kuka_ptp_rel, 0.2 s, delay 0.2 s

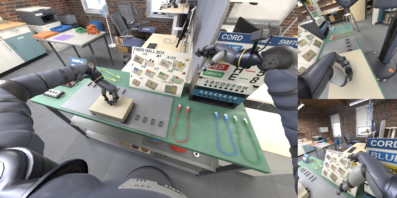R joints 57 44 -31 108 -107 58 -131, 586 -114 333, 12 75 -65, 95 11 30, 96, tips 15 -12 123, 21 106 124, 4 106 125, -13 107 122, -28 104 102. L joints 83 62 -98 77 134 -83 -70, 457 329 82, -38 -6 -92, -10 99 -3, 18, tips 15 -30 124, 24 -63 125, 6 -63 125, -10 -42 56, -22 -42 51. Torso joints 703. Base. Camera 126 17 561, 64 14 -76, 21 -98 0

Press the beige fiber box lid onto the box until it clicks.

R: PTP_REL {A1 0.10, A2 -0.14, A3 -0.09, A4 -0.22, A5 -0.02, A6 0.02, A7 -0.09}
L: PTP_REL {A1 -0.80, A2 -0.39, A3 0.03, A4 -0.68, A5 -0.03, A6 0.32, A7 -0.67}
L: GRIP(2.0)
L: SET_thumb({thumb_x 0.2, thumb_y -1.5, thumb_z -0.6})
